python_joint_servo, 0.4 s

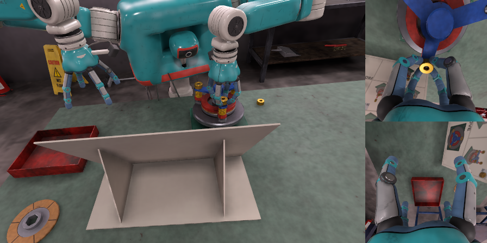R joints 106 97 -86 130 115 -89 116, 326 -339 224, -1 0 -100, 47 -88 -1, 126, tips 0 -73 123, 72 0 123, 0 72 123, -72 0 123. L joints 97 28 -74 94 -83 89 -144, 415 10 146, 0 0 -100, -66 75 0, 23, tips 0 18 123, 17 0 123, 0 -18 123, -19 0 123. Torso joints 404. Base. Camera 854 -246 490, -74 21 -64, 34 94 -9
right.servo_j([1.847, 1.686, -1.493, 2.263, 2.000, -1.547, 2.016])
right.gripper.move(0.126)
right.move_thumb(0.000, -0.073, 0.123)
right.move_index(0.072, 0.000, 0.123)
right.move_middle(0.000, 0.072, 0.123)
right.move_ring(-0.072, 0.000, 0.123)
left.servo_j([1.685, 0.492, -1.295, 1.635, -1.447, 1.559, -2.514])
left.gripper.move(0.023)
left.move_thumb(0.000, 0.018, 0.123)
left.move_index(0.017, 0.000, 0.123)
left.move_middle(0.000, -0.018, 0.123)
left.move_ring(-0.019, 0.000, 0.123)
torso.move(0.404)
base.move(0.000, 0.000, 0.000)

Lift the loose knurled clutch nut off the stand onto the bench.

right.servo_j([1.847, 1.687, -1.493, 2.264, 2.000, -1.547, 2.016])
left.servo_j([1.713, 0.497, -1.327, 1.635, -1.425, 1.533, -1.607])
left.gripper.move(0.008)
left.move_thumb(0.000, 0.009, 0.120)
left.move_index(0.008, 0.000, 0.119)
left.move_middle(0.000, -0.007, 0.119)
left.move_ring(-0.007, 0.000, 0.118)
